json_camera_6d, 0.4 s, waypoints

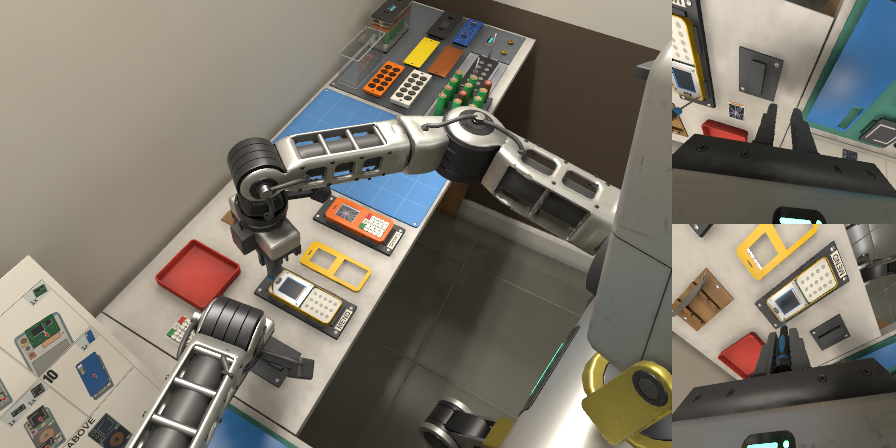R -102 60 775, -3 61 80, 61 64 -47, 16. L -139 208 716, -13 45 88, -47 75 -46, 20. Base. Camera 759, 3 -61 -79
{"right": {"position": [-0.102, 0.060, 0.775], "rotation": [0.794, -0.471, 0.385, 0.607, 0.642, -0.468], "gripper": 0.016}, "left": {"position": [-0.139, 0.208, 0.716], "rotation": [0.870, 0.480, -0.115, -0.475, 0.751, -0.458], "gripper": 0.020}, "base": [0.000, 0.000, 0.000]}

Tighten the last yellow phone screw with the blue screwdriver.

{"right": {"position": [-0.102, 0.055, 0.769], "rotation": [0.774, -0.491, 0.400, 0.633, 0.625, -0.457], "gripper": 0.000}, "left": {"position": [-0.139, 0.207, 0.717], "rotation": [0.870, 0.479, -0.115, -0.474, 0.752, -0.458], "gripper": 0.020}, "base": [0.000, 0.000, 0.000]}
